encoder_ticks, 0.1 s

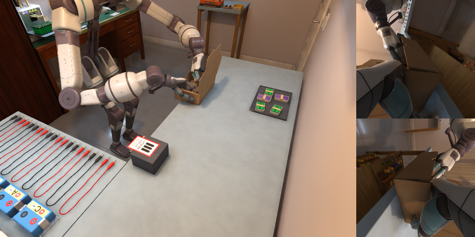R joints 38 33 -27 111 46 -47 -77, 735 -118 880, 82 -3 -57, 1 100 -4, 4, tips 20 46 151, 29 71 152, 6 69 156. L joints 57 45 -53 107 59 -40 -57, 723 96 864, 65 -4 -76, 1 100 -5, 81, tips 21 -7 153, 30 -109 155, 5 -108 154. Torso joints 494. Base. Camera 1125 -1015 1582, -36 66 -66, 88 47 -1
2482,2421,1739,3310,2568,1511,1175,4,20,46,151,29,71,152,6,69,156,2701,2564,1449,3268,2718,1595,1395,81,21,-7,153,30,-109,155,5,-108,154,494,0,0,2048

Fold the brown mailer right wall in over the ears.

2483,2418,1740,3302,2568,1517,1174,1,26,62,146,29,72,152,6,55,149,2707,2555,1439,3260,2701,1575,1397,82,21,-7,153,36,-111,155,6,-108,154,493,0,0,2048
